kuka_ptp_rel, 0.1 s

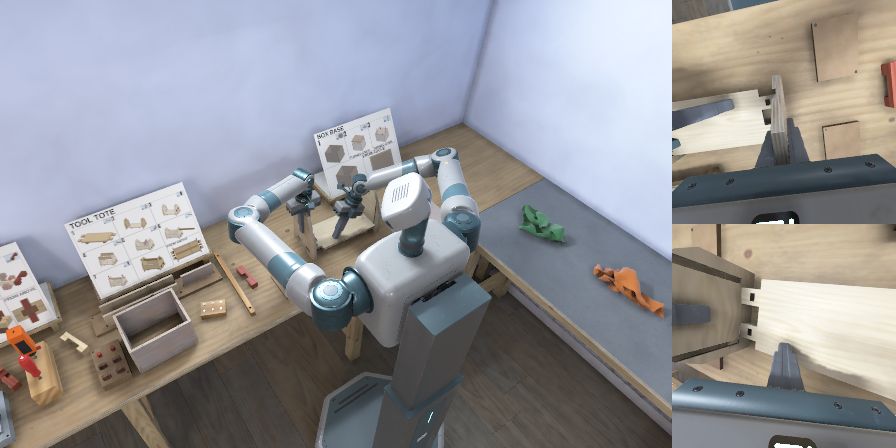R joints 81 43 -104 101 94 -50 -125, 589 -143 911, 1 42 -91, -3 -91 -42, 0. L joints 85 10 -96 80 87 -82 68, 640 -20 979, -1 0 -100, 5 100 0, 12. Torso joints 811. Base. Camera -495 649 2342, 57 -41 -71, -57 -82 3

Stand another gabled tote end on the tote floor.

L: PTP_REL {A1 0.03, A2 -0.05, A3 0.04, A4 -0.16, A5 0.05, A6 -0.04, A7 -0.12}
L: GRIP(0.0)
